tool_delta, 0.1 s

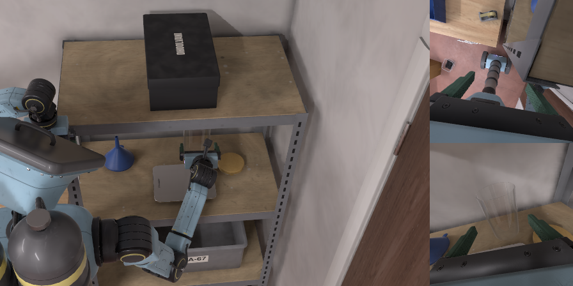R 20 1407 1345, -8 33 94, 100 0 9, 110. L -386 1121 1023, 0 100 0, 99 0 13, 110. Camera 2558, 4 72 70, 100 -6 0

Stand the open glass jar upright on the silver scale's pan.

R500500511 L500500500
